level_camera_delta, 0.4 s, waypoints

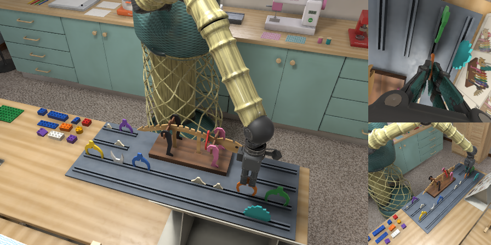R 213 826 653, 1 100 0, -34 1 -94, 6. Base. Camera 935, 0 66 75, 100 1 0

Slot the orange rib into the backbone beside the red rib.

R482423524500539501494
